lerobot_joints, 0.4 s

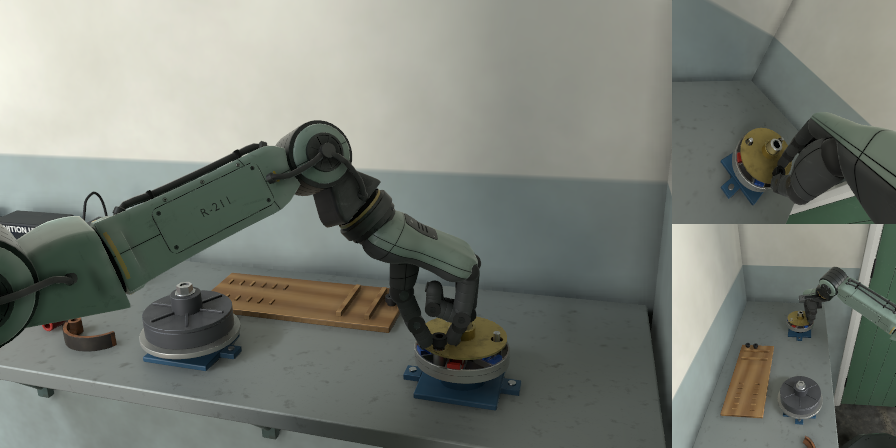R joints 45 0 104 -23 -70 36, 388 -401 88, 1 -6 -100, 17 -98 6, 5, tips 19 39 149, 21 71 151, 8 54 78, -14 51 69. Torso joints 818. Base. Camera -351 -447 493, 92 20 -34, 20 -98 -5
{"j1.pos": 45.3, "j2.pos": 0.1, "j3.pos": 103.7, "j4.pos": -23.3, "j5.pos": -70.3, "j6.pos": 36.3, "grip.pos": 4, "thumb_x.pos": 19.5, "thumb_y.pos": 38.5, "thumb_z.pos": 148.7, "index_x.pos": 21.2, "index_y.pos": 71.3, "index_z.pos": 150.6, "middle_x.pos": 8.1, "middle_y.pos": 53.6, "middle_z.pos": 78.1, "ring_x.pos": -13.9, "ring_y.pos": 50.6, "ring_z.pos": 69.4, "t1.pos": 817.9, "forward.pos": 0.0, "left.pos": 0.0, "turn_left.pos": 0.0}

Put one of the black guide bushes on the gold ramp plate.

{"j1.pos": 45.3, "j2.pos": 0.1, "j3.pos": 103.7, "j4.pos": -23.3, "j5.pos": -70.3, "j6.pos": 36.2, "grip.pos": 5, "thumb_x.pos": 19.4, "thumb_y.pos": 37.4, "thumb_z.pos": 148.7, "index_x.pos": 21.1, "index_y.pos": 72.5, "index_z.pos": 150.7, "middle_x.pos": 8.0, "middle_y.pos": 53.7, "middle_z.pos": 78.0, "ring_x.pos": -13.9, "ring_y.pos": 50.7, "ring_z.pos": 69.3, "t1.pos": 817.9, "forward.pos": 0.1, "left.pos": 0.0, "turn_left.pos": 0.0}
